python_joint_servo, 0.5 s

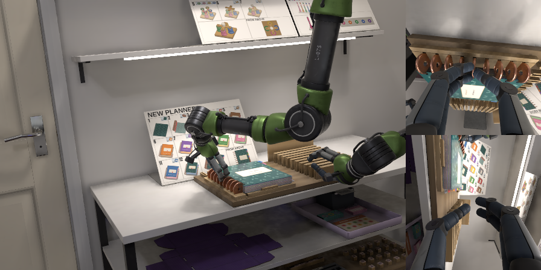R joints -96 -5 85 -51 -89 88, 268 139 902, 99 16 1, -4 18 98, 9, tips 0 -14 145, 12 12 147, -12 12 146. L joints 33 5 89 40 -74 149, 491 353 849, -5 -40 -91, 100 -6 -3, 0, tips 0 8 144, 12 -7 146, -12 -8 146. Torso joints 697. Base. Camera -792 1001 1295, 89 -41 -21, -43 -90 -8
right.servo_j([-1.679, -0.082, 1.487, -0.897, -1.545, 1.531])
right.gripper.move(0.009)
right.move_thumb(0.000, -0.014, 0.145)
right.move_index(0.012, 0.012, 0.147)
right.move_middle(-0.012, 0.012, 0.146)
left.servo_j([0.571, 0.090, 1.555, 0.697, -1.297, 2.598])
left.gripper.move(0.000)
left.move_thumb(0.000, 0.008, 0.144)
left.move_index(0.012, -0.007, 0.146)
left.move_middle(-0.012, -0.008, 0.146)
torso.move(0.697)
base.move(0.000, 0.000, 0.000)

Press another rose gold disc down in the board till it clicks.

right.servo_j([-1.678, -0.082, 1.487, -0.896, -1.544, 1.530])
right.gripper.move(0.010)
left.servo_j([0.572, 0.092, 1.544, 0.700, -1.288, 2.591])
left.move_thumb(0.000, 0.009, 0.144)
left.move_index(0.012, -0.009, 0.146)
left.move_middle(-0.012, -0.009, 0.146)
